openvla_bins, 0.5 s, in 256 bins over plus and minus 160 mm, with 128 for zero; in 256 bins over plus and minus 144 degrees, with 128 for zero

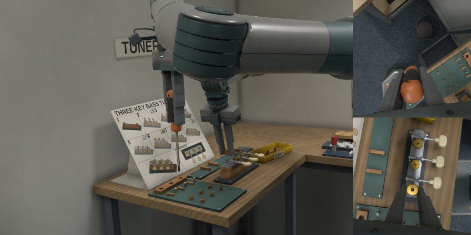R 173 115 1320, 21 90 39, 81 6 -59, 23. L -2 2 930, 7 98 19, -44 -14 89, 33. Base. Camera 475, -6 -98 -19

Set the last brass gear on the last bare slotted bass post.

129 144 131 128 128 128 0 128 128 128 128 128 128 46 128 128 128
